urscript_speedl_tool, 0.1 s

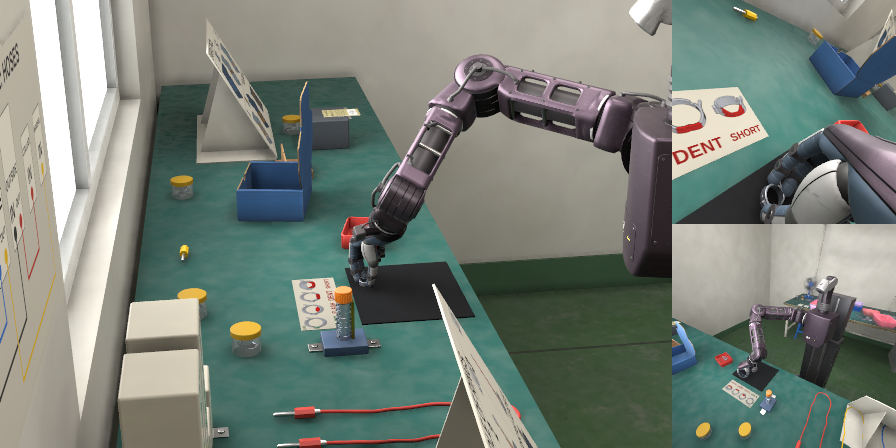R 37 803 1769, 0 100 0, -48 0 87, 15, tips 12 25 105, 21 52 106, 5 52 105, -9 34 54, -18 33 49. Base. Camera 819, -1 37 93, 100 2 0

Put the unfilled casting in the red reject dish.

speedl(in_tool([-0.006, 0.005, -0.066, 0.00, 0.00, 0.00]), a=5)
rq_move(254)
set_thumb([0.000, 0.000, 0.000])
set_index([-0.002, -0.012, 0.004])
set_middle([0.000, 0.000, 0.000])
set_ring([0.000, 0.000, 0.000])
set_little([0.000, 0.000, -0.014])
set_base([0.000, 0.000, 0.00])
